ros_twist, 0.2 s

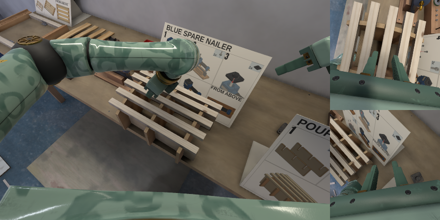R 422 -309 330, 42 23 -88, 48 -88 0, 33. L 456 47 184, 24 41 -88, 86 -51 0, 33. Base. Head 3 57. Camera 103 -21 603, 55 4 -84, 5 -100 -2

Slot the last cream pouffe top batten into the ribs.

right_twist: {linear: {x: 0.000, y: 0.000, z: 0.000}, angular: {x: 0.00, y: 0.00, z: 0.00}}
right_gripper: {position: 0.033}
left_twist: {linear: {x: 0.011, y: 0.020, z: 0.182}, angular: {x: 0.00, y: 0.00, z: 0.00}}
left_gripper: {position: 0.033}
cmd_vel: {linear: {x: 0.000, y: 0.000}, angular: {z: 0.00}}
head: {pan: 0.00, tilt: 0.00}
